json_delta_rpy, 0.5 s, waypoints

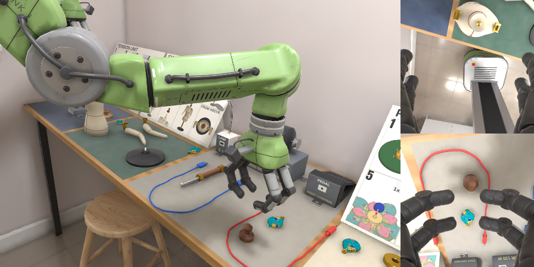R 393 -511 102, 0 0 -100, 34 94 0, 27, tips 18 -21 131, 18 22 131, -18 22 131, -18 -22 131. L 551 198 301, 0 0 -100, 0 -100 0, 126, tips 18 74 147, 18 -74 147, -18 -74 147, -18 74 147. Base. Camera -82 -640 434, 81 45 -38, 50 -86 6

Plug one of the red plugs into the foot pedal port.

{"right": {"position": {"x": -1.5, "y": 2.1, "z": 2.2}, "rotation": {"roll": -0.2, "pitch": -0.1, "yaw": 0.0}, "thumb": {"thumb_x": 0.0, "thumb_y": -0.1, "thumb_z": 0.0}, "index": {"index_x": 0.0, "index_y": 0.5, "index_z": -0.3}, "middle": {"middle_x": 0.0, "middle_y": 0.5, "middle_z": -0.3}, "ring": {"ring_x": 0.0, "ring_y": -0.5, "ring_z": -0.3}}, "left": {"position": {"x": -2.7, "y": 2.6, "z": 0.6}, "rotation": {"roll": -0.3, "pitch": -0.2, "yaw": 0.0}}, "base": {"forward": 33.2, "left": -42.2, "turn_left": 0.0}}
